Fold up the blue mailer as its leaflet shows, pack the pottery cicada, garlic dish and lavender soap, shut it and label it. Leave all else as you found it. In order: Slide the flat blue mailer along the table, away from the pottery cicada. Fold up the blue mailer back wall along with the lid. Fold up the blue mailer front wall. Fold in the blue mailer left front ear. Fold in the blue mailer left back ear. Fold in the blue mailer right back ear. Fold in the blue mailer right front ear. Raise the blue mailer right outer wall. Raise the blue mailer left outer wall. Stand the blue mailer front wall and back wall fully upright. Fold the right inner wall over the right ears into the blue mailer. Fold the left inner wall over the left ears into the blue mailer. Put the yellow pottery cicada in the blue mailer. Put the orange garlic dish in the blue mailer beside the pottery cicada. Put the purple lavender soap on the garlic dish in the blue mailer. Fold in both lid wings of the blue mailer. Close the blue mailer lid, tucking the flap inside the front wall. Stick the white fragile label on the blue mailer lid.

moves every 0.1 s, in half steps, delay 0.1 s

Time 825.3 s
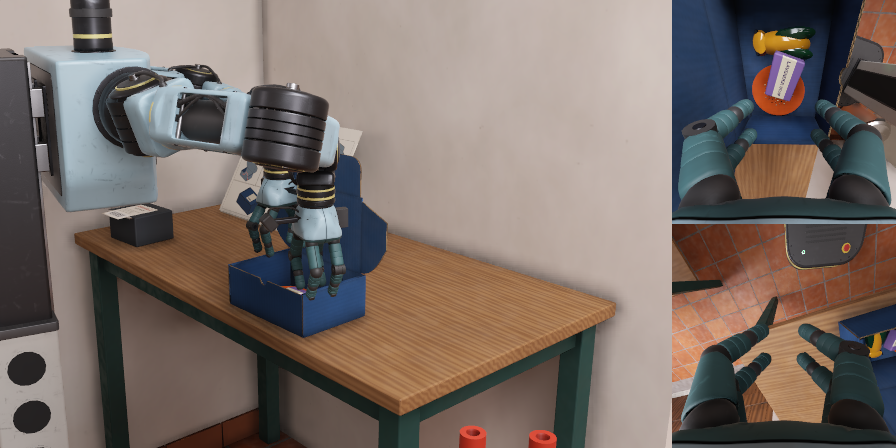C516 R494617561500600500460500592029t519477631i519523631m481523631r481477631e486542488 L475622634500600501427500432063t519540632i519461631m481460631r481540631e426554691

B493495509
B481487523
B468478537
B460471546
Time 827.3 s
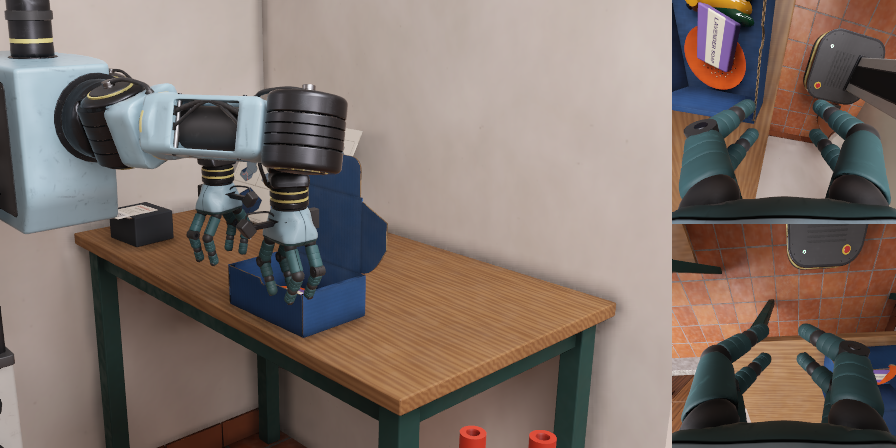C516 R486615556500600500434500575029t519477631i519523631m481523631r481477631e492541481 L448621622502600499436501423054t519535632i519465631m481465631r481535632e386554665

R584420600504408502500 L496470582492600476500t500498499i500503499m500503499r500497499
R588418600506406502500e524456586 L498468584494602476500t500493498i500509498m500509498r500491498
R586420600508406500500e520462590 L498468582496602474500t500497499i500503499m500503499r500497499e430486518
R584424600508406500500 L498468580498602472500t500493499i500509498m500509498r500490498e436488514
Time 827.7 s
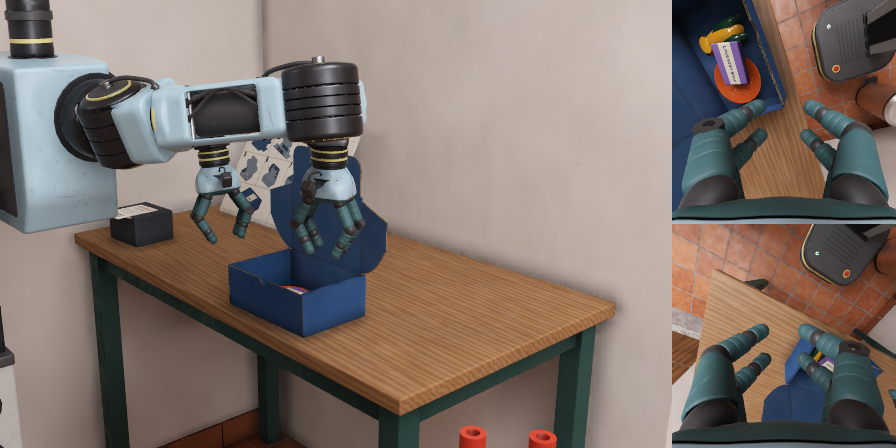C516 R500602572497600502405497531029t519477631i519523631m481523631r481477631e497535494 L448616636513599490405510471035t519526630i519475630m481475630r481526630e373552670

R580432606508406500500 L500468580500602468500t500498501i500501501m500501501r500498501e442490510
R572450616508404498500 L500468580504602464500t500497500i500505500m500505500r500495500
R566468628508404498500 L500468580506600462500t500501501i500498501m500498501r500502501
R558484636510406496500 L498468580508598460500m500499501
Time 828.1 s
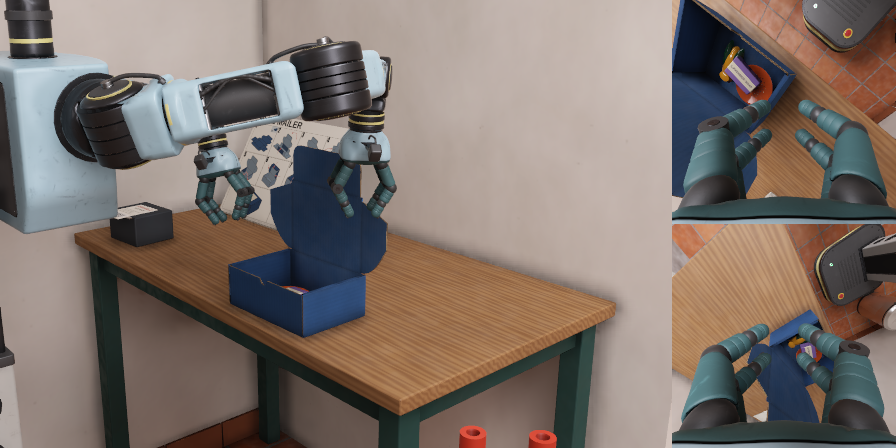C516 R514591591494600504403496475029t519477631i519523631m481523631r481477631e500530512 L449611649522595480408528528027t519522631i519479630m481479630r481521630e362550672

R550494634510412496500 L498470580510596458500
R530500596508436496500 L500468580514596456500
L500470578516594452500
R504500512 L500468578518592450500
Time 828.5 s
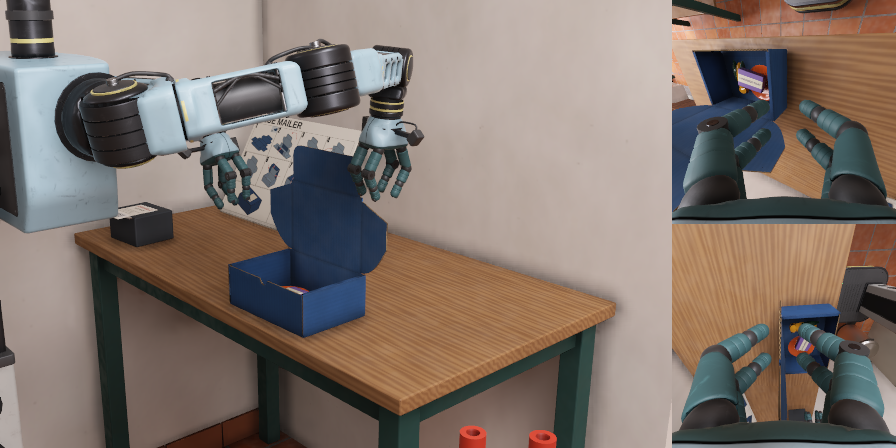C516 R522589612492600505425498434029t519477631i519523631m481523631r481477631e497533536 L449606663531590469447543573030t519524631i519477631m481477631r481523631e356552673

L502468574520592448500e502506498
L508470566522590446500e520506500
L518476554522588444500
L534484532524586440500
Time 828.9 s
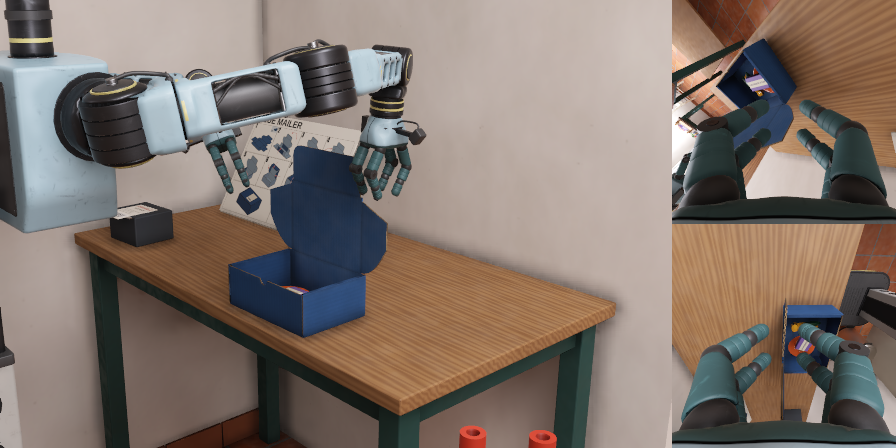C516 R522589612494600506426499432029t519477631i519523631m481523631r481477631e496533538 L450600676539583460506541591031t519524631i519477631m481477631r481523631e355553673

R498500498 L550488512526584438500
L562494492528580436500
L568498480528574438500
L550500478520552454500
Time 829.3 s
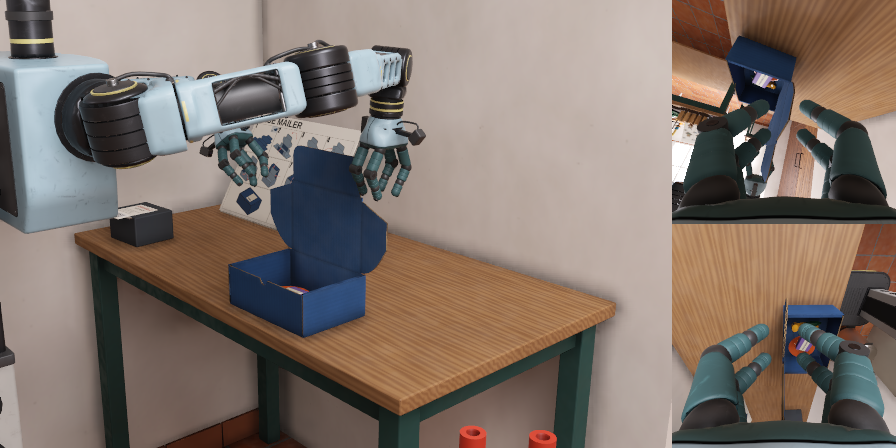C516 R522590613494600506426499432029t519477631i519523631m481523631r481477631e496533538 L459598678545574450560516579031t519524631i519477631m481477631r481523631e363557672

hold
hold
hold
L498498498
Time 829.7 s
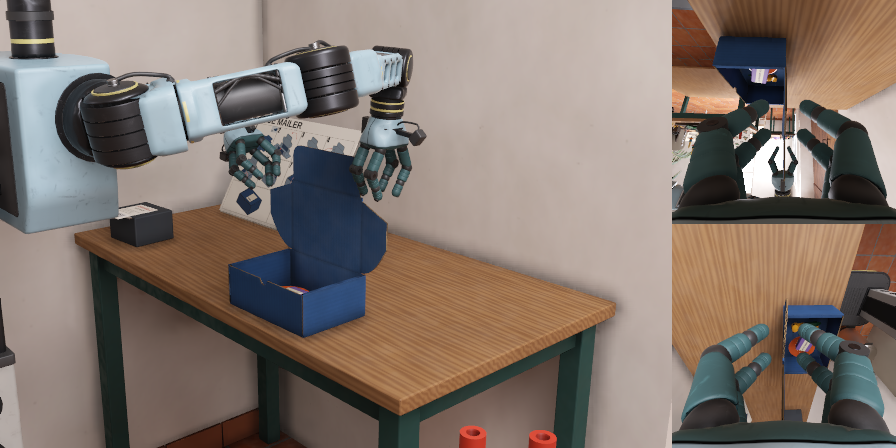C516 R522590613494600506426499432029t519477631i519523631m481523631r481477631e496533538 L464599676547571447574501568031t519524631i519477631m481477631r481523631e369559670

hold
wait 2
R500500496 L500496496
hold
hold
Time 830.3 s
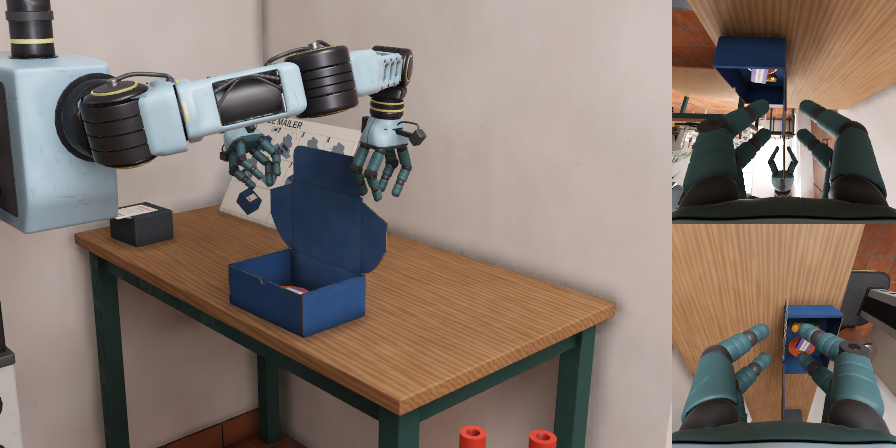C516 R522590613494600506426499432029t519477631i519523631m481523631r481477631e496533538 L464598676547571447574501568031t519524631i519477631m481477631r481523631e369559670

hold
R498522498 L510516484
R496544500 L522532474e520508492
R496562500 L530544464500502500500
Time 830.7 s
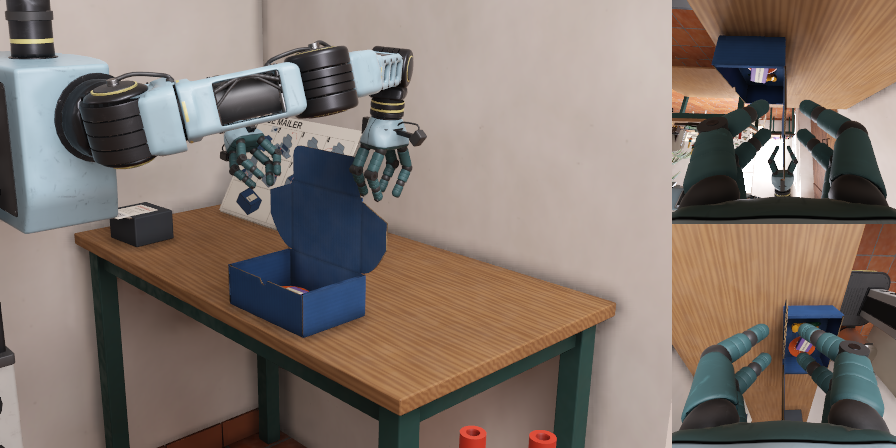C516 R522590612494600506426499432029t519477631i519523631m481523631r481477631e496534538 L464599676547571447573501568031t519524631i519477631m481477631r481523631e369559670

R496568502 L532546464
R496570502 L532546462
R494564502 L530544464
R494544500 L520532474
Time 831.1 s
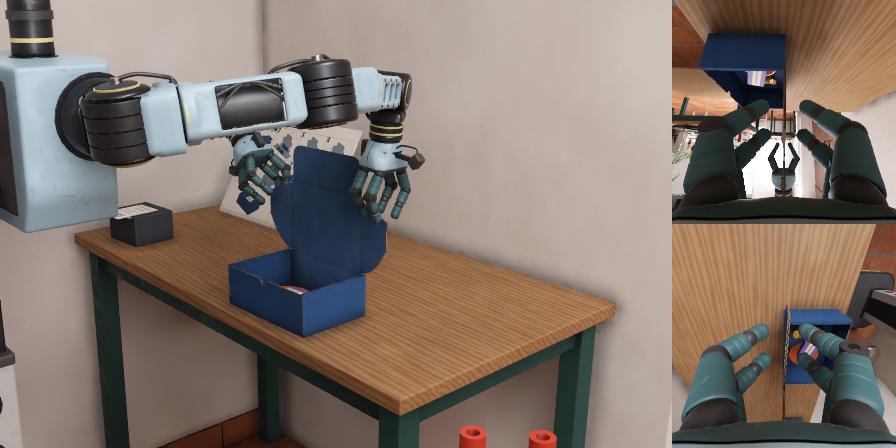C516 R522602613493600506426499432029t519477631i519523631m481523631r481477631e497538539 L470607670547571447574501567031t519524631i519477631m481477631r481523631e374562668

R496522498
hold
R498500498500502500500
R498498498
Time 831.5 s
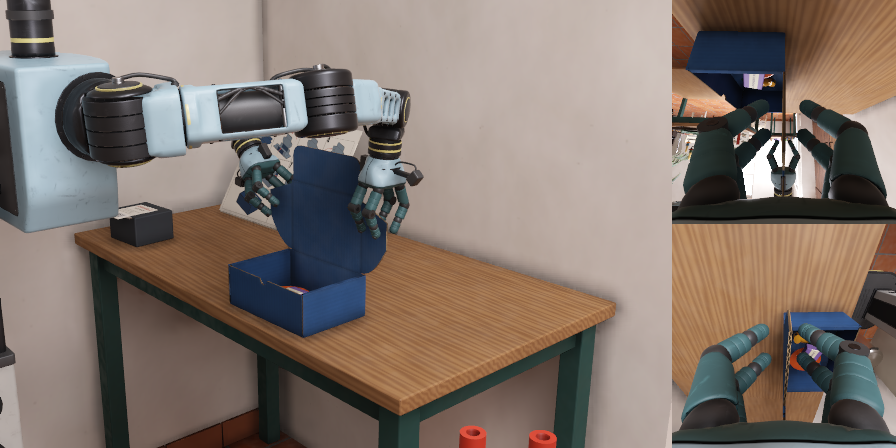C516 R522608613494600506426499432029t519477631i519523631m481523631r481477631e497541539 L473611667547571447574501567031t519524631i519477631m481477631r481523631e376564667

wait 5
R496498498
hold
R498498498
hold
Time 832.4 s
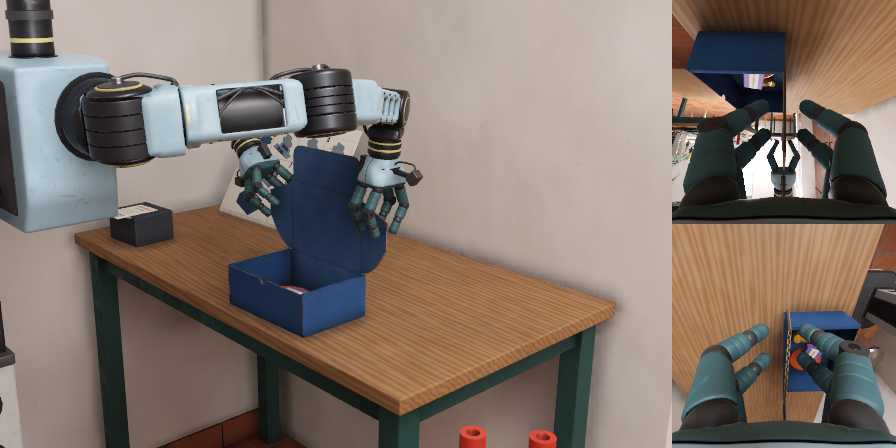C516 R521607614493600506426499433029t519477631i519523631m481523631r481477631e497541539 L473611667547571447574501567031t519524631i519477631m481477631r481523631e376564667

hold
R498498498
Rt500505500i500495500m500495500r500505500 Lt500494500i500504501m500505500r500496501
hold
Rt500505500i500495500r500505500 Lt500494500i500504500m500505500r500495500
Rt500505500i500495500m500495500r500505500 Lt500494500i500506500m500505500r500494500
Rt500505500i500495500m500495500r500505500 Lt500494500i500506500m500505500r500494500
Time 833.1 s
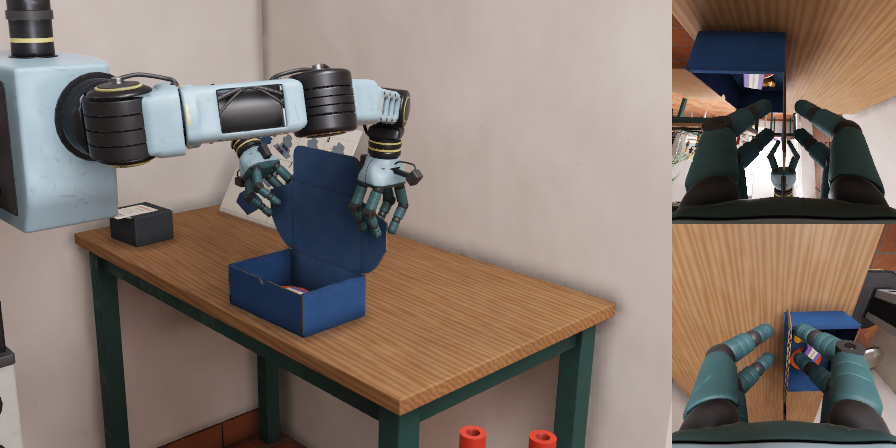C516 R521607614493600506426499433020t519482631i519518631m481519631r481481631e496541540 L473611667547571447574501567022t519518631i519480631m481481631r481519632e376564667

Rt500505500i500495500r500505500 Lt500494500i500505500m500505500r500494500
Rt500505500i500495500m500495500r500505500 Lt500494500i500506500m500505500r500494500
Rt500505500i500495500m500495500r500505500 Lt500494500i500506500m500505500r500494500
Rt500505500i500495500m500495500r500505500 Lt500494500i500506500m500505500r500494500
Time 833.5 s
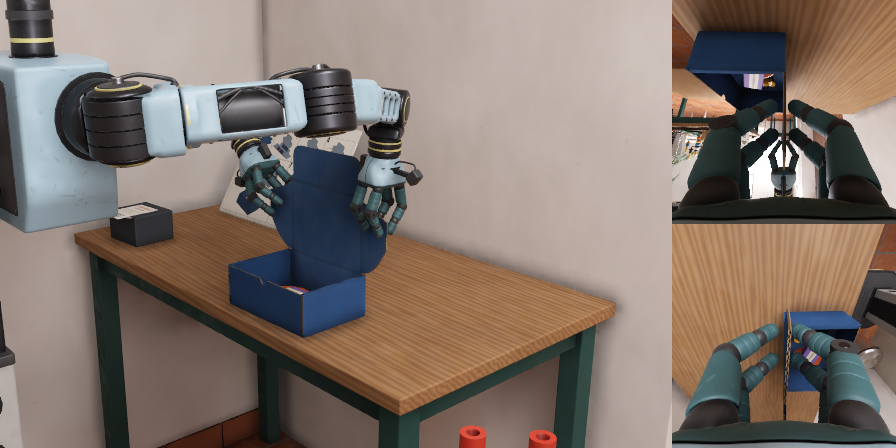C516 R521607614493600506426499433009t519488631i519513631m481514631r481487631e496541540 L473611667547571447574501567008t519511631i519486631m481487631r481513631e376564667

Rt500505500i500495500m500495500r500505500 Lt500495500i500506500m500505500r500494500
Rt500505500i500500499m500495500r500505500 Lt500500499i500503500m500505500r500495500
Rt500502500i500501500m500498500r500505500 Lt500494497i500508497m500507497r500493497
Rt500509495i500484492m500486493r500513493 Lt500484491i500522487m500521488r500479487
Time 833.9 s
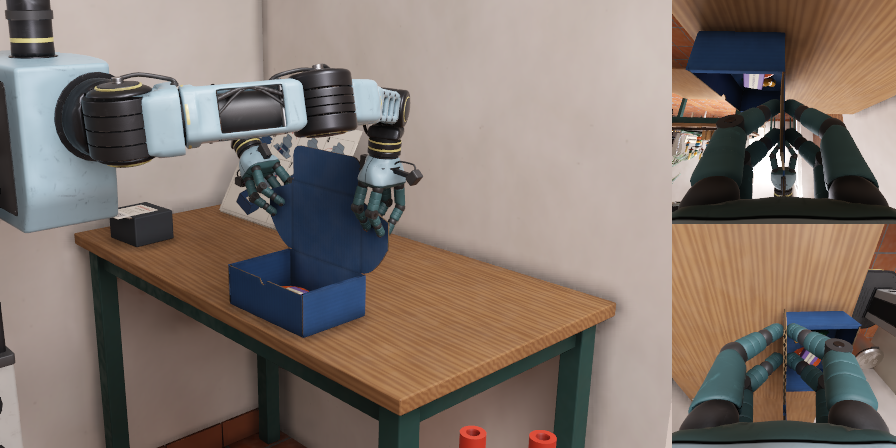C516 R521607614493600506426499433001t519493632i519510632m481509631r481492631e497541540 L473611667547571447574501567000t519507632i519491632m481491632r481508632e376564667

Rt500517489i500469482m500473483r500526483 Lt500476486i500533477m500532478r500467476
Rt500523484i500462473m500464473r500534474 Lt500475484i500536473m500534474r500465473
Rt500522485i500464474r500533475
R494496494500508500500t500522486m500466475 L496498496502492500500r500466474
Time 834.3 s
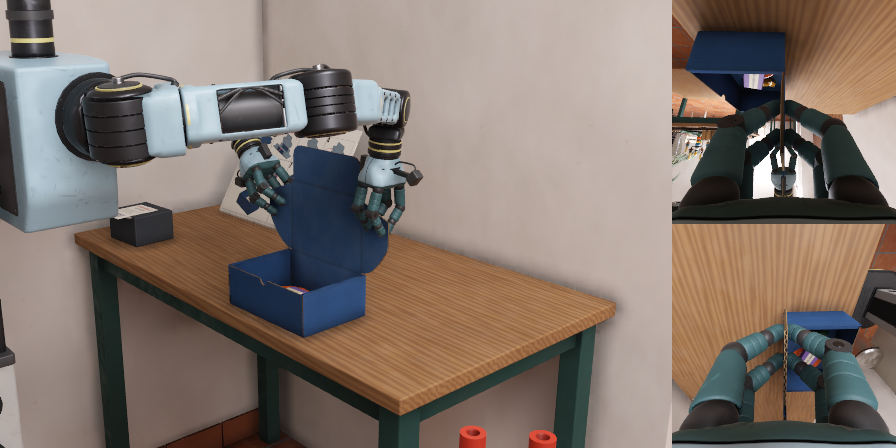C516 R521607614493600506426499433000t519495630i519508631m481507630r481494630e496541540 L473611667547571447574501567000t519505630i519492631m481493631r481506631e376564667

R490496492500522500500 L492498490502478500500
R486498490500536500500 L488498486500464500500
R484498490500544500500 L486498482500456500500
R482498490500546500500 L486498480500452500500e440488514
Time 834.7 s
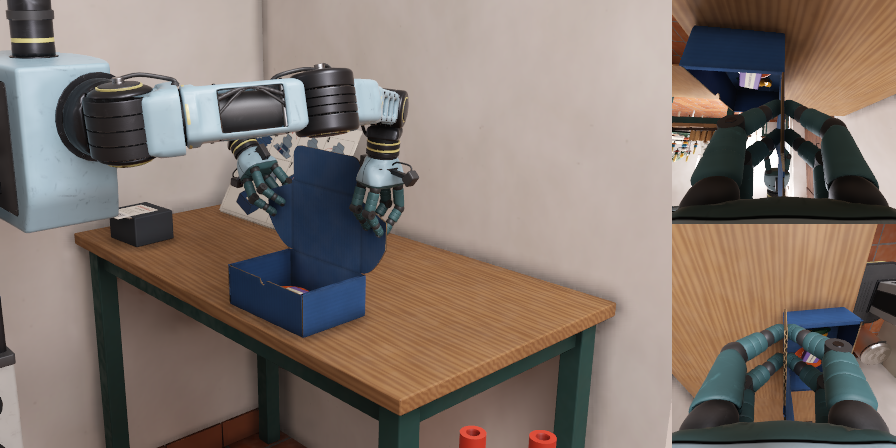C516 R521607613494600506419499441000t519495630i519508630m481507630r481494630e497541538 L472611666552571453567501574000t519505630i519493631m481493631r481506631e370564668

R482498492500548500500 L488498478500452500500e446482512
R482498492500548500500 L490498478500452500500
R482498494500548500500e500486490 L490498478500454500500
R482498496500548500500 L492498476500454500500
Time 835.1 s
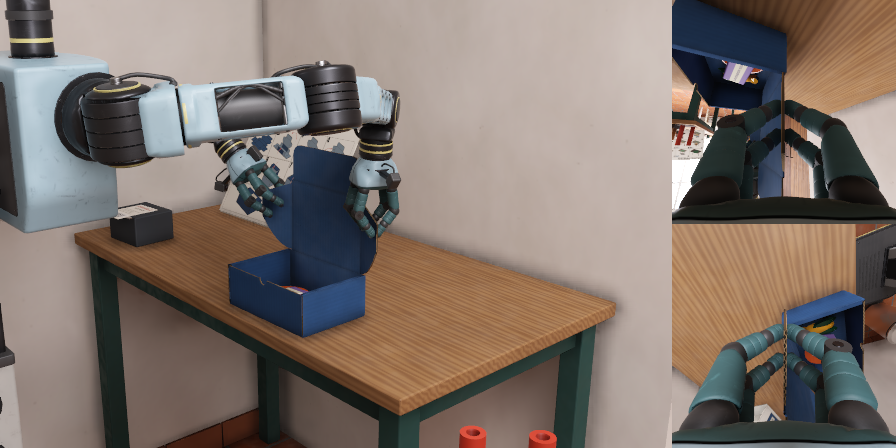C516 R518607612496600507406499466000t519495630i519508630m481507630r481495630e498539535 L470611664563571469543500590000t519505630i519493631m481493630r481506631e360562671

R482498496500548500500 L494498476498454500500
R482496496500548500500 L496498474498452500500
R482496498500548500500 L496498474500452500500
R482498498500548498500 L498498474500452500500
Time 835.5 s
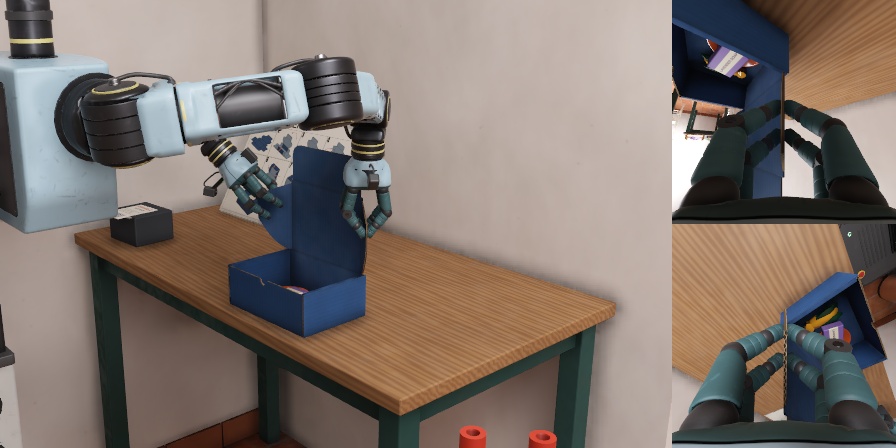C516 R515607611498600508400499493000t519495630i519508630m481507630r481494630e498537533 L469611661569572487517501599000t519505630i519493631m481493630r481506631e356559671

R482498500500546498500 L500498476500454498500
R482498502500546500500 L504498478500452498500
R482498504500546500500 L504498478502452500500
R482498504500548500500 L506498478502452500500
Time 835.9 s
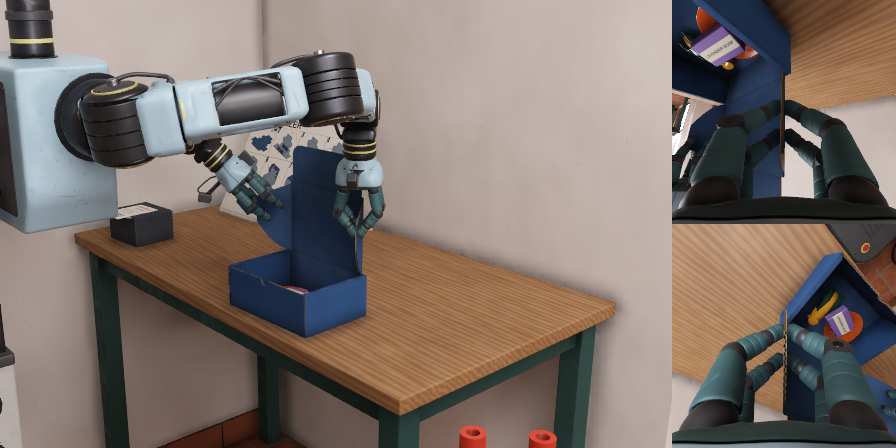C516 R513607611501600508402500521000t519495630i519508630m481507630r481494630e498536533 L469611657570571506490501599000t519505630i519493631m481493630r481506631e357562671

R482498504502548500500 L506498478502452500500
R480498504502548498500 L508498478502452498500
R480498504502546498500 L508498478502452498500e560526482
R480498506504546498500 L508500478502452496500e562524480
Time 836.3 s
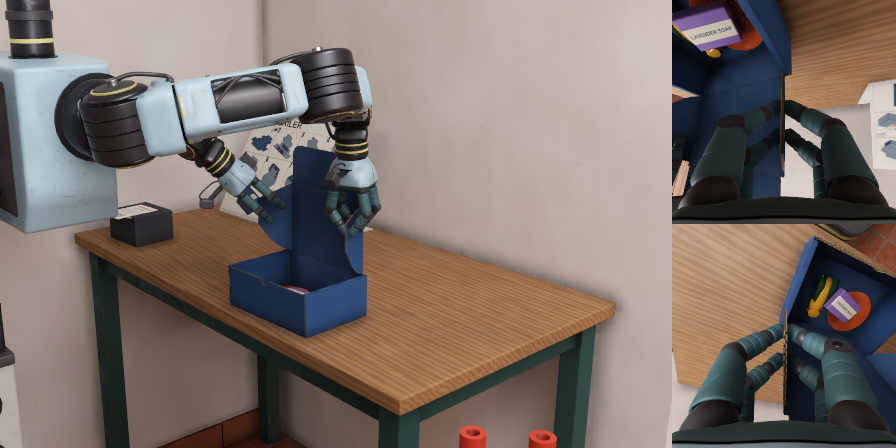C516 R510607612504600507412500547000t519495630i519508630m481507630r481494630e498534534 L470611654565571526463500593000t519505630i519493631m481493630r481506631e363566669

R480500506504546498500 L508500480504452496500
R480502504506544496500 L506502478506454494500
R478502502508540492500 L502504478508456490500t500477486
R476506494514532486500 L496508478512466484500
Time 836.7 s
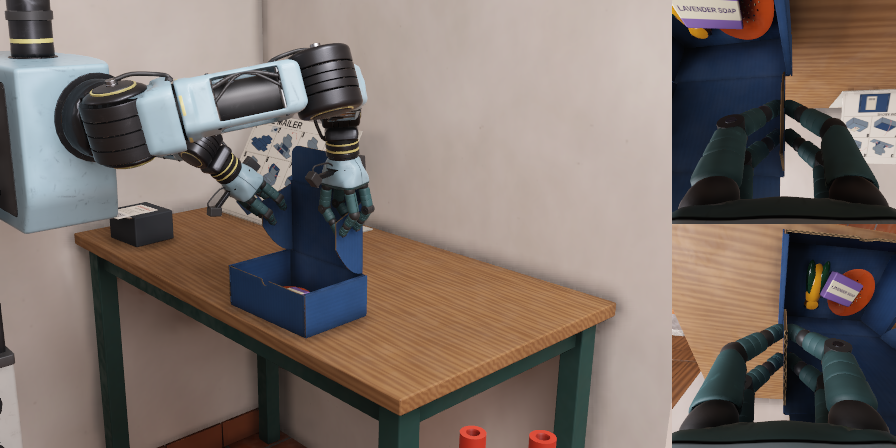C516 R507608613507599508428500569000t519495630i519508630m481507630r481494630e497533535 L471611651557569544439500579000t519505630i519493631m481493630r481506631e374570666

R472512486522522478500 L486514476520478478500
R470518476526510472500 L480520476526488472500
R464526472528500470500e516524448 L474526476530496468500
R462530472530494468500t500521487m500466474e524596430 L474530478532502466500
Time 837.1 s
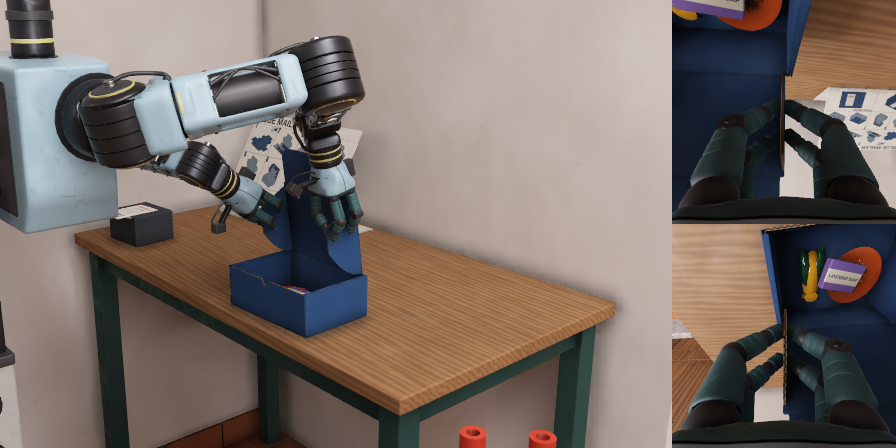C516 R504610612520597516439499579000t519495630i519507630m481507630r481494630e498530530 L470613648557558558428501569000t519505630i519493631m481493630r481506631e378576662

R466532474532494466500e518662418 L474532480532504466500e488522492
R480524478528498470500e504658428 L480526482528504472500e490526488
R492514484518500480500e496600454 L488516488
Rm500467475r500534474e494548482 L494508494508502492500
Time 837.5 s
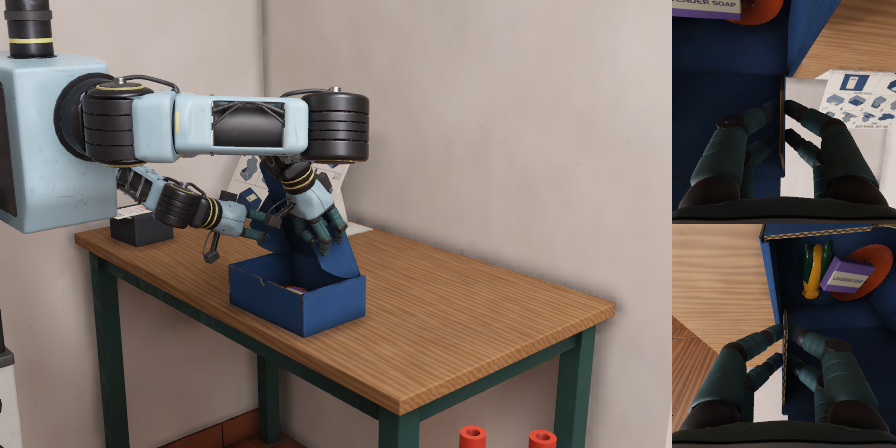C516 R498614608536587533436497577000t519495630i519507630m481506630r481494630e501550518 L466618645567535566429503570000t519505630i519493631m481494630r481506631e375580660

hold
hold
hold
Rt500517491i500473483m500474483r500527482
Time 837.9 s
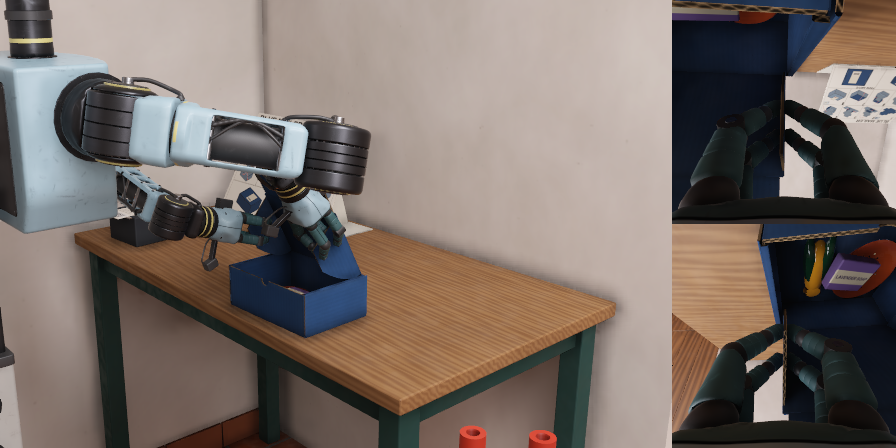C516 R498615607540584536436497577000t519495630i519507630m481506630r481494630e500556515 L465618644568530567430503571000t519505630i519493631m481493630r481506631e375582659

Rt500506497i500490495m500490495r500510495
Rt500499500i500501500m500501500r500499500
Rt500497500i500503500m500503500r500497500
R498498500t500496500i500505500m500504500r500495500
Rt500482500i500518500m500517500r500482500
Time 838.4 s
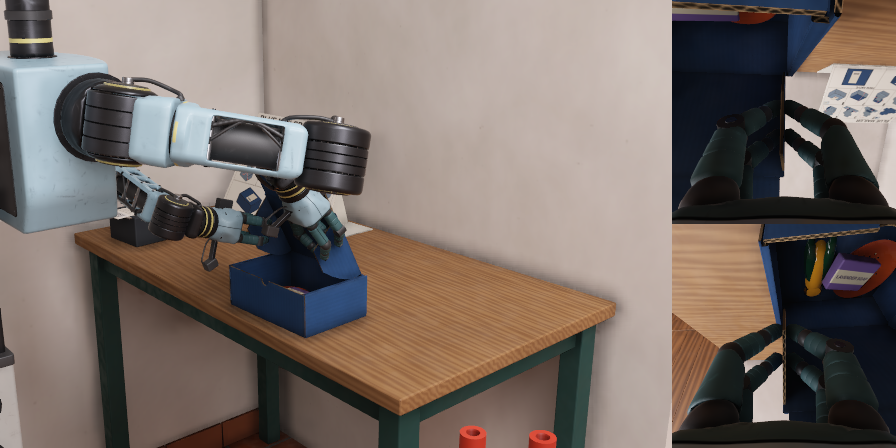C516 R498615607540584536436497577002t519492631i519510631m481509631r481491631e500556515 L465618644568530567430502571000t519505630i519493631m481493630r481506631e375582659

Rt500469499i500526500m500527500r500473500
Rt500468498m500523500r500477500
Rt500483499i500513500
Rt500499501
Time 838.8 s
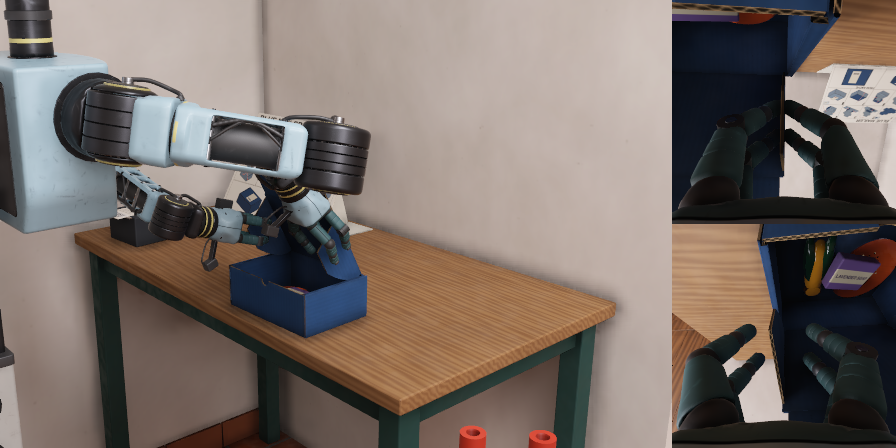C516 R498615607540584536436497577056t519460630i519533631m481532631r481467631e500556515 L465619644568530567430502571000t519505630i519493631m481493630r481506631e375582659

R496494496t500505501r500498500
R484468486t500505501
R474440474498498500500
R482430472496490500500
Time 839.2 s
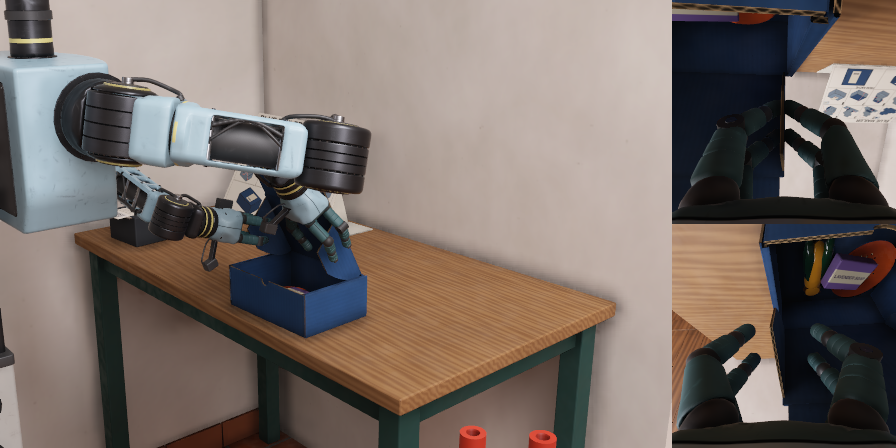C516 R497612606540584536436497577056t519463631i519536631m481536631r481464631e500555515 L465619644568530567430502571000t519505630i519493631m481493630r481506631e375582659

R502436474492480500500
R526448480488470500500
R544458484484464500500
R552464488482460500500
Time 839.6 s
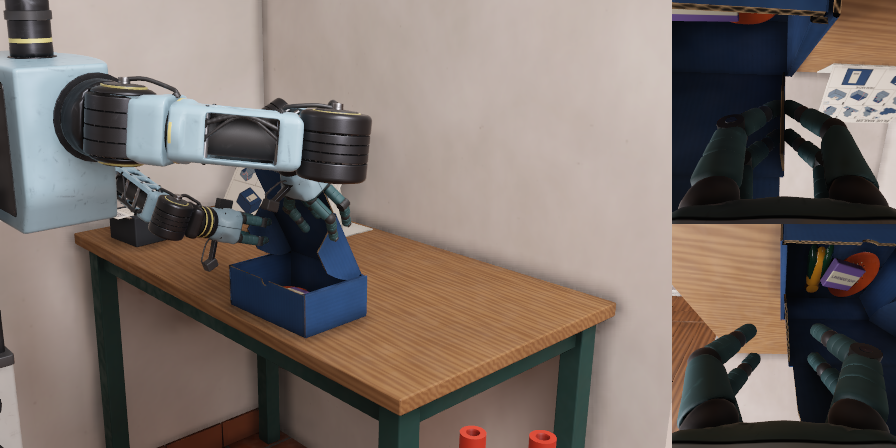C516 R498602601536586537427501569055t519464631i519536631m481536631r481464631e501550509 L465619644568530567430502571000t519505630i519493631m481493630r481506631e375582659

R556464488482458500500
R558464488484458500500
R556464490484458500500
R554466494484458500500
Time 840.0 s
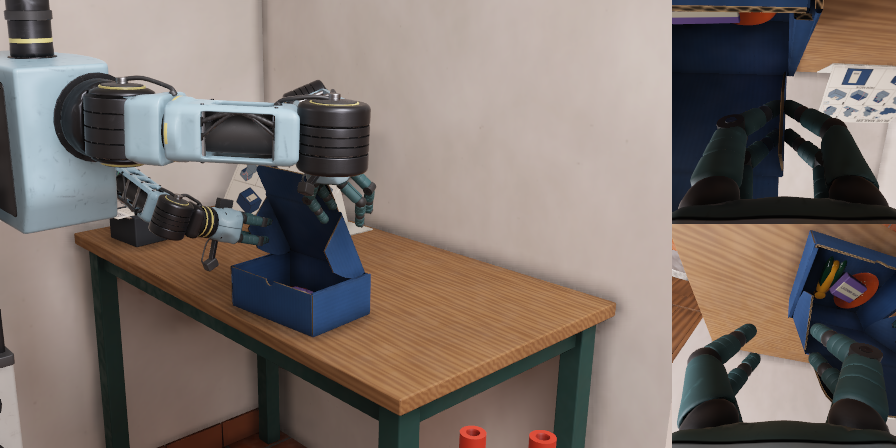C516 R508596599526590535413507548055t519464631i519536631m481537631r481464631e501547504 L466618644568530567430502571000t519505630i519493631m481493631r481505631e375582659

R548466500484458500500
R540470510482456500500
R532472520482456500500
R522476532482458500500
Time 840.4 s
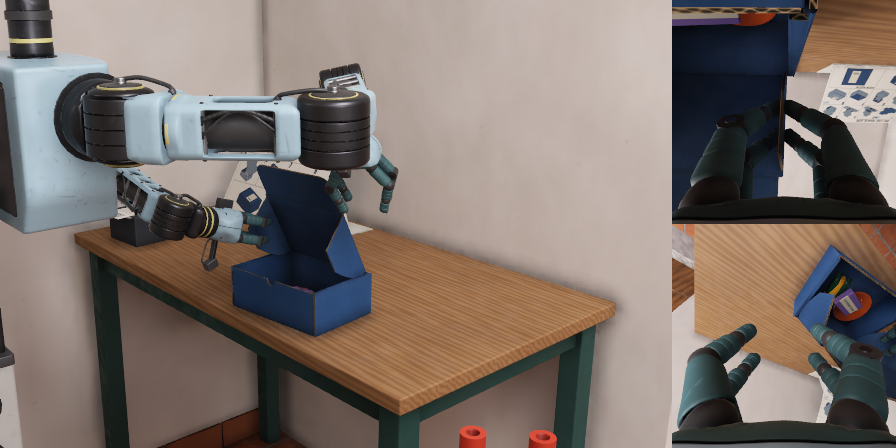C516 R516591600517593531403510524055t519464631i519536631m481536631r481464631e501544505 L465618644568530567430502571000t519505630i519493631m481493630r481505631e375582659

R514478542484458500500
R508480548484458500500
R506480552484458500500
R504482554484458500500
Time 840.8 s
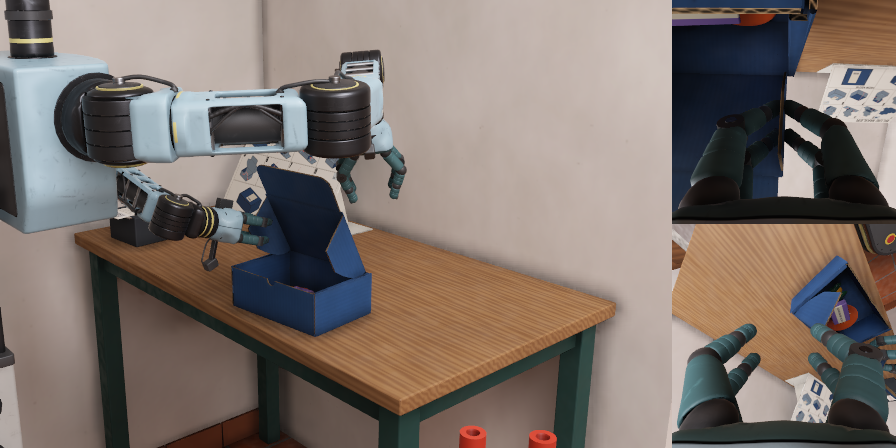C516 R519588607509596525401510498055t519464631i519536631m481536631r481464631e501542516 L465618644568530567429502571000t519505630i519493631m481493631r481505631e375582659

R500482554484458498500
R488484552484458498500
R474486550484458498500
R450490548484456500500
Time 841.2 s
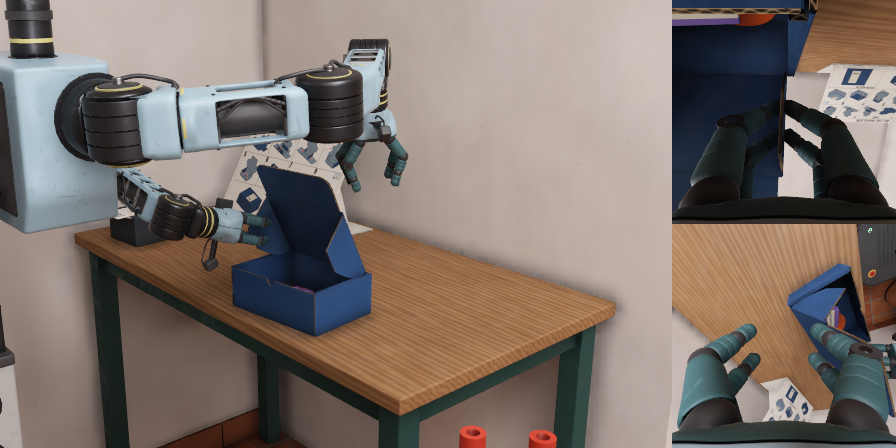C516 R518585616504598517404509472055t519464631i519536631m481536631r481464631e499540530 L465618644568530567430502571000t519505630i519493631m481493631r481505630e375582659

R430492548484456500500
R416494546484458500500
R410494544484458500500
R408500534484462500500
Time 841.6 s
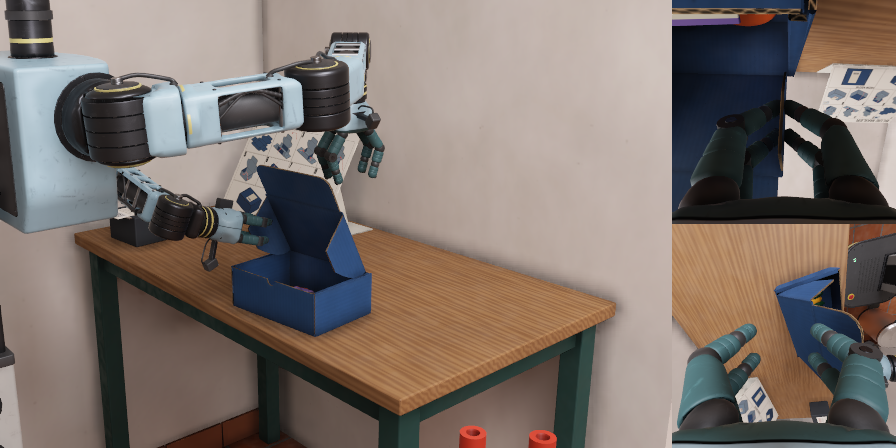C516 R507584624501600508415504448055t519464631i519536631m481536631r481464631e495538543 L465618644568530567430502571000t519505630i519493631m481493631r481505630e375582659

R412508520486466500500 Lt500478487i500535473m500535474
R418526492492478500500
R426544466496488500500
R440566456
